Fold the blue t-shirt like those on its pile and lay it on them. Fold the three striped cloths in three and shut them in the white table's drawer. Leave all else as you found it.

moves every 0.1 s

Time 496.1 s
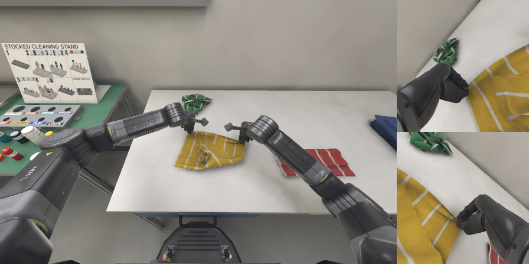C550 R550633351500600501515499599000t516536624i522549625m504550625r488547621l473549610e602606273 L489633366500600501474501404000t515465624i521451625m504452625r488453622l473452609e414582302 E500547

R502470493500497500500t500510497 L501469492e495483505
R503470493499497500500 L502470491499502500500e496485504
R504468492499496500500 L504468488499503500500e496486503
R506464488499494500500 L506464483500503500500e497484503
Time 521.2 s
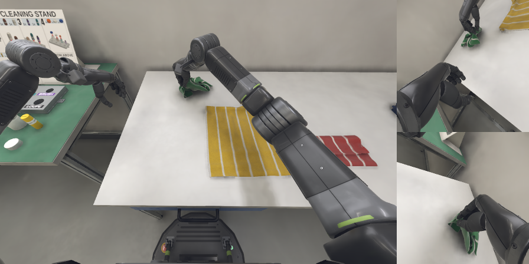C554 R481596387500599514425491565000t515538626i522551626m503551626r487547622l472549610e550570308 L421591353501600502450502413044t515483624i521424625m504424626r488423621l472422609e374568267 E500547

R479473480497501500500e497474505 L479494491
R480473480497502500500e497473504 L480494491
R483477476497502501500e501479502 L482493490
R486480471497503501500 L486493490
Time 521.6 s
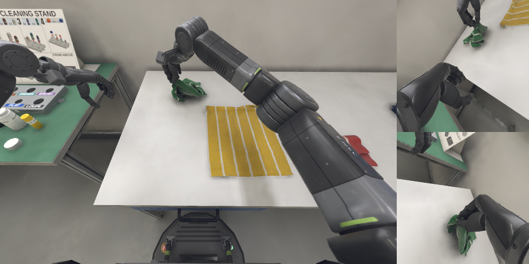C554 R473586377500600510427493568000t515538626i522551626m503551626r487547622l472549610e550560310 L412588349501600502450502413044t515483624i521424625m504424626r488423621l472422609e371566262 E500547

R490483467497503501500 L490492490
R491485464497503500500 L491493489
R491486464497504500500 L491492489
R491486464497504500500 L491492490
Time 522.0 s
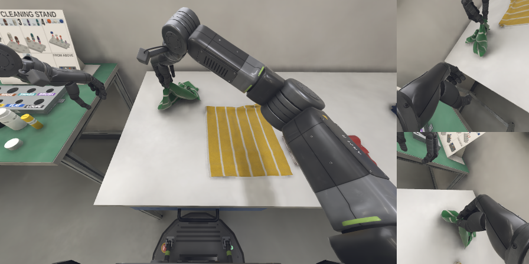C554 R468580363500600506431496572000t515538626i522551626m503551626r487547622l472549610e552558310 L408586346501600502450502413044t515483624i521424625m504424626r488423621l472422609e369564257 E500547

R492487464497504500500 L492492490
R494487464498504500500e500493501 L494493490
R501491466498504500500 L498495491
R507496467498504500500 L502497492
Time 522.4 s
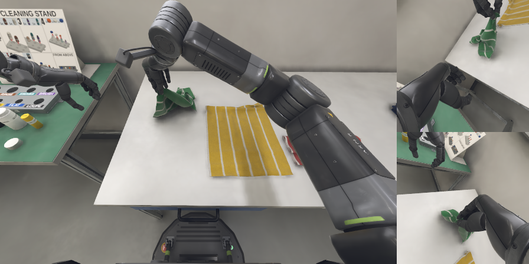C554 R467576348500600503435498576000t515538626i522551626m503551626r487547622l472549610e554556310 L406584342501600502450502413044t515483624i521424625m504424626r488423621l472422609e367562253 E500547

R510499468498504501500 L504498493
R511499467498504500500 L504499492
R510498467498504500500 L504499492
R510499468498504500500 L504499493
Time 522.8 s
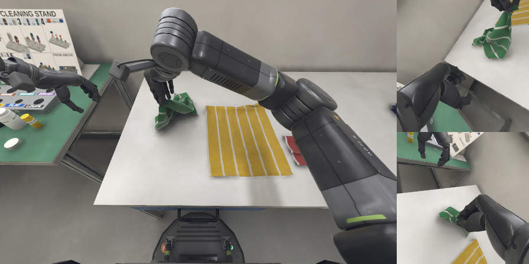C554 R471576334499600501440499580000t515538626i522551626m503551626r487547622l472549610e559558310 L407584339501600502450502413044t515483624i521424625m504424626r488423621l472422609e366561251 E500547

R508499473498504500500 L504499494
R506499481 L503499496
R504499490
hold
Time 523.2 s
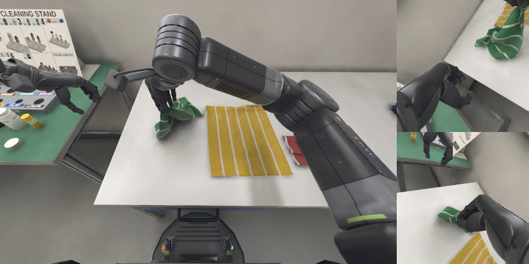C554 R473576327499600500442500582000t515538626i522551626m503551626r487547622l472549610e560559310 L407584338501600502450502413044t515483624i521424625m504424626r488423621l472422609e366560249 E500547

L501498499
hold
hold
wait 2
L502498499
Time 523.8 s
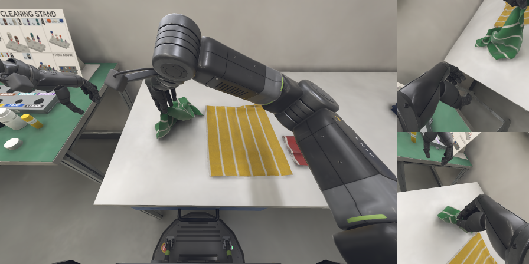C554 R473576327500600499442500582000t515538626i522551626m503551626r487547622l472549610e560559310 L407584338501600502450502413044t515483624i521424625m504424626r488423621l472422609e366560249 E500547

hold
hold
hold
R497493498501501500500
R494486497
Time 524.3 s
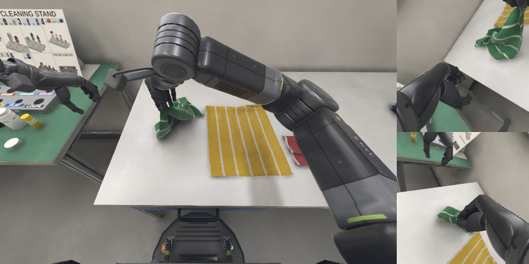C554 R472575327500600500443500582000t515538626i522551626m503551626r487547622l472549610e559558310 L408583338501600502450502413044t515483624i521424625m504424626r488423621l472422609e366560249 E500547

R489478496502500501500e488483501
R486472495502500502500e488472501
R485469494502500502500e488466500
R485469494502500502500e485472499
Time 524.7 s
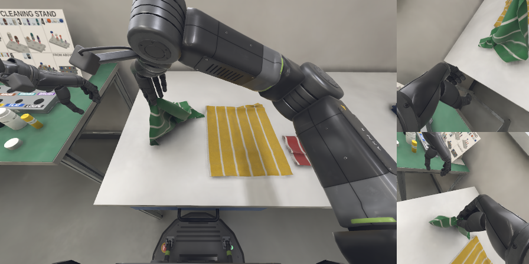C554 R466565326498600502443497582000t515538626i522551626m503551626r487547622l472549610e555548310 L408584338501600502450502413044t515483624i521424625m504424626r488423621l472422609e366560250 E500547

R487469494503500502500e486478498
R489469494504500502500
R490467493504500503500e490478496
R491468493504500503500e496470494
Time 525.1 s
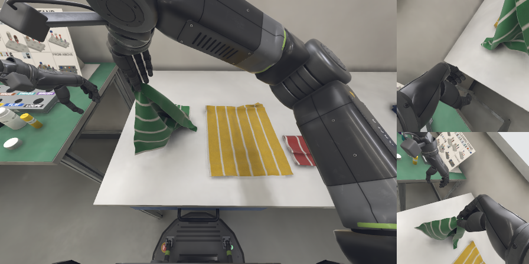C554 R461552324495600507443491582000t515538626i522551626m503551626r487547622l472549610e549538309 L408583338501600502450502413044t515483624i521424625m504424626r488423621l472422609e366560249 E500547

R493474494504500503500e500468493
R496481496503500502500e501472493
R499489498
hold
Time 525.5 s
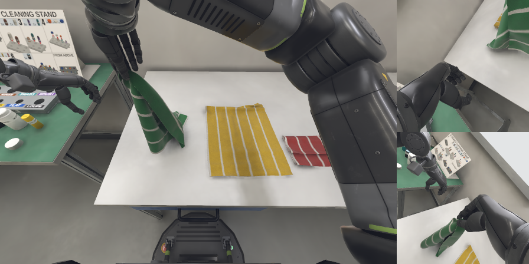C554 R458544323492599511443486581000t515538626i522551626m503551626r487547622l472549610e550527307 L408584338501600502450502413044t515483624i521424625m504424626r488423621l472422609e366561250 E500547

L501499499
hold
hold
hold
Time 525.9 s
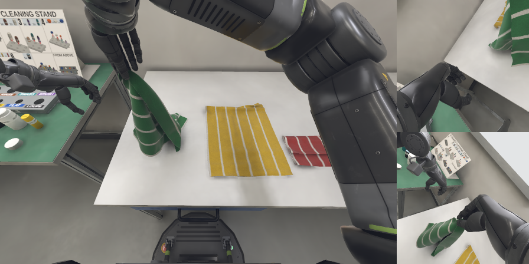C554 R458544323492599511443486581000t515538626i522551626m503551626r487547622l472549610e550528307 L408584338501600502450502413044t515483624i521424625m504424626r488423621l472422609e366561250 E500547

hold
R501499499
hold
hold
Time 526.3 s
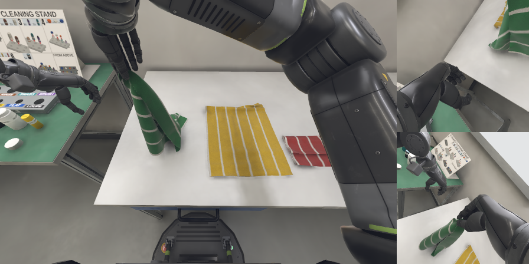C554 R458544323492599511443486581000t515538626i522551626m503551626r487547622l472549610e550528307 L408584338501600502450502413044t515483624i521424625m504424626r488423621l472422609e366561250 E500547

hold
hold
hold
hold
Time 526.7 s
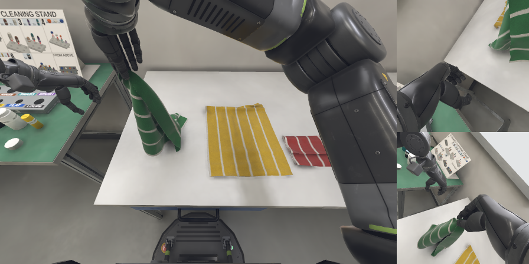C554 R458544323492599511443486581000t515538626i522551626m503551626r487547622l472549610e550528307 L408584338501600502450502413044t515483624i521424625m504424626r488423621l472422609e366561250 E500547

hold
hold
hold
hold
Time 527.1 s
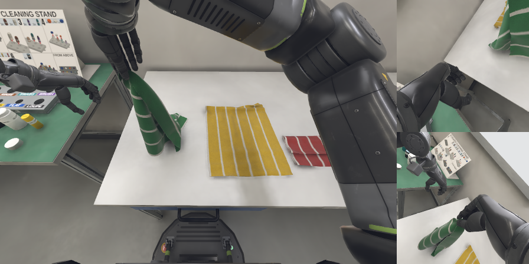C554 R458544323492599511443486581000t515538626i522551626m503551626r487547622l472549610e550528307 L408584338501600502450502413044t515483624i521424625m504424626r488423621l472422609e366561250 E500547

hold
hold
hold
hold
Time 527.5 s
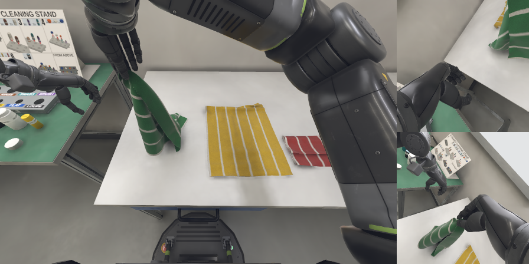C554 R458544323492599511443486581000t515538626i522551626m503551626r487547622l472549610e550528307 L408584338501600502450502413044t515483624i521424625m504424626r488423621l472422609e366561250 E500547

hold
hold
hold
hold
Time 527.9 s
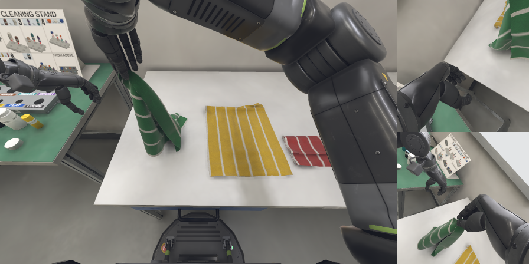C554 R458544323492599511443486581000t515538626i522551626m503551626r487547622l472549610e550528307 L408584338501600502450502413044t515483624i521424625m504424626r488423621l472422609e366561250 E500547

hold
hold
hold
hold
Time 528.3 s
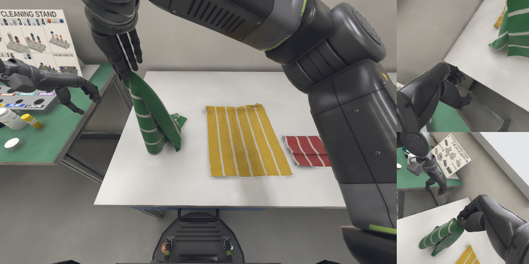C554 R458544323492599511443486581000t515538626i522551626m503551626r487547622l472549610e550528307 L408584338501600502450502413044t515483624i521424625m504424626r488423621l472422609e366561250 E500547

hold
hold
hold
hold
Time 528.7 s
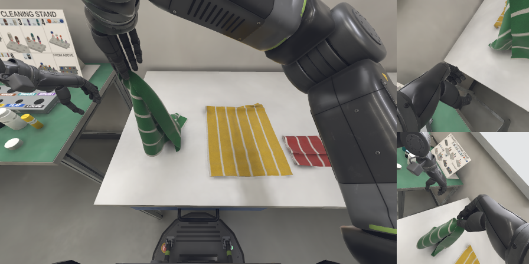C554 R458544323492599511443486581000t515538626i522551626m503551626r487547622l472549610e550528307 L408584338501600502450502413044t515483624i521424625m504424626r488423621l472422609e366561250 E500547

hold
hold
hold
hold
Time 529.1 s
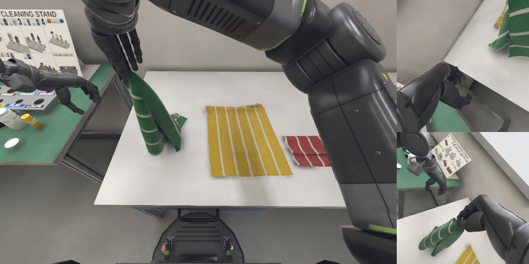C554 R458544323492599511443486581000t515538626i522551626m503551626r487547622l472549610e550528307 L408584338501600502450502413044t515483624i521424625m504424626r488423621l472422609e366561250 E500547

hold
hold
hold
hold
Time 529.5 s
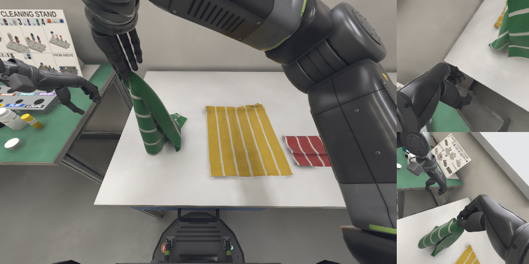C554 R458544323492599511443486581000t515538626i522551626m503551626r487547622l472549610e550528307 L408584338501600502450502413044t515483624i521424625m504424626r488423621l472422609e366561250 E500547

hold
hold
hold
hold
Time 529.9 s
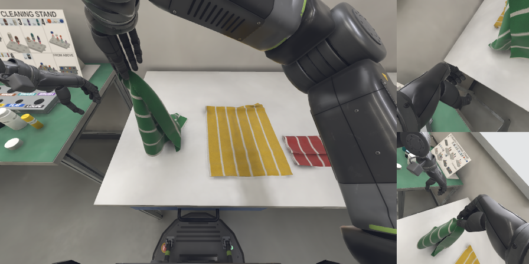C554 R458544323492599511443486581000t515538626i522551626m503551626r487547622l472549610e550528307 L408584338501600502450502413044t515483624i521424625m504424626r488423621l472422609e366561250 E500547

hold
hold
hold
hold
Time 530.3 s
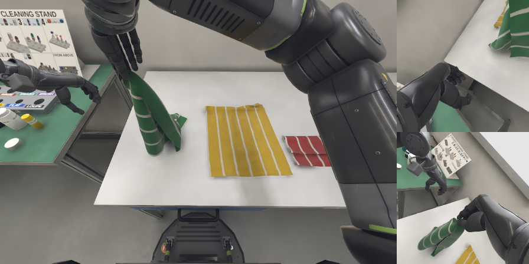C554 R458544323492599511443486581000t515538626i522551626m503551626r487547622l472549610e550528307 L408584338501600502450502413044t515483624i521424625m504424626r488423621l472422609e366561250 E500547

hold
hold
hold
hold
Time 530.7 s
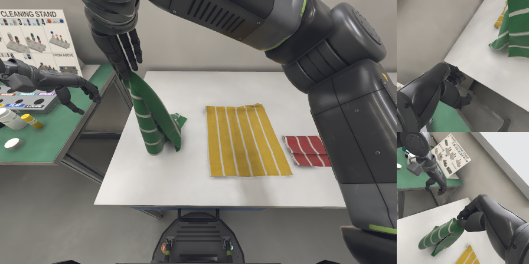C554 R458544323492599511443486581000t515538626i522551626m503551626r487547622l472549610e550528307 L408584338501600502450502413044t515483624i521424625m504424626r488423621l472422609e366561250 E500547

hold
hold
hold
hold
hold
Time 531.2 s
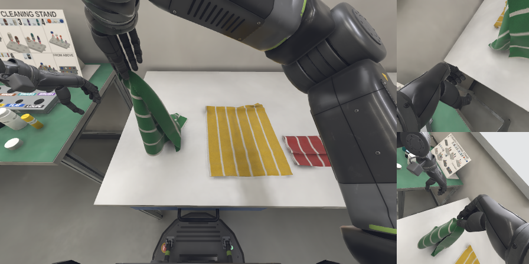C554 R458544323492599511443486581000t515538626i522551626m503551626r487547622l472549610e550528307 L408584338501600502450502413044t515483624i521424625m504424626r488423621l472422609e366561250 E500547

hold
hold
hold
hold
hold
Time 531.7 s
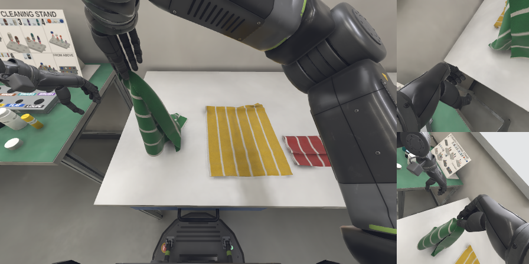C554 R458544323492599511443486581000t515538626i522551626m503551626r487547622l472549610e550528307 L408584338501600502450502413044t515483624i521424625m504424626r488423621l472422609e366561250 E500547

L505500502498503500500t500502500i500499500m500498500r500498500l500498500
L510501505496506499500
L515503508494509499500t500501500
L518504510493512499500i500499500
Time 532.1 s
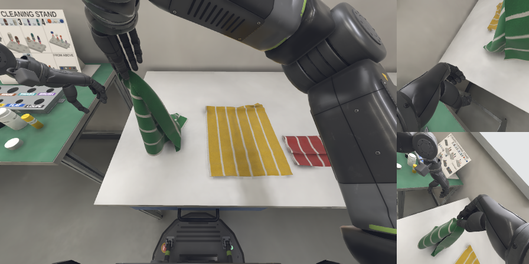C554 R458544323492599511443486581000t515538626i522551626m503551626r487547622l472549610e550528307 L412585340502600495441497419047t515484624i521423625m504422626r488422621l472420609e368563256 E500547

L520504511493514499500
L520504511492514499500
L520504511492514499500
L521504511492514499500
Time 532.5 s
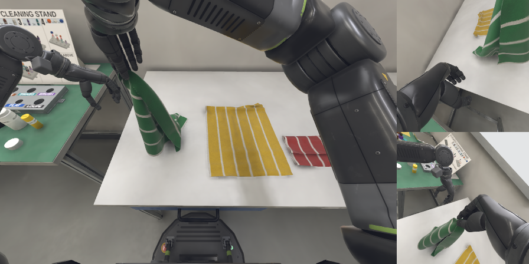C554 R458544323492599511443486581000t515538626i522551626m503551626r487547622l472549610e550528307 L420587345502598483426490434047t515484624i521422625m504422626r488422621l472420609e376567271 E500547

L521504510492513499500
L521505508492513498500
L522506503492512497500
L524507498491511496500
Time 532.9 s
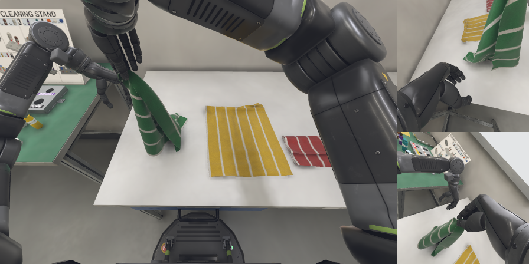C554 R458544323492599511443486581000t515538626i522551626m503551626r487547622l472549610e550527307 L428590348501596472415486449047t515484624i521422625m504422626r488422621l472420609e385568283 E500547

L524507496490511495500
L524508497490511495500
L524508497490511495500
L524508497490511495500
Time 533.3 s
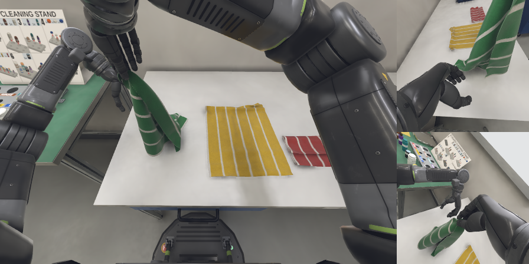C554 R458544322492599511443486581000t515538626i522551626m503551626r487547622l472549610e550527307 L439594346502590456406486468047t515484624i521422625m504422626r488422621l472420609e394570290 E500547

L524508497490511495500
L524508497490511495500e525500517
L520506497492509496500e520497513
L514504498495506498500e514497509
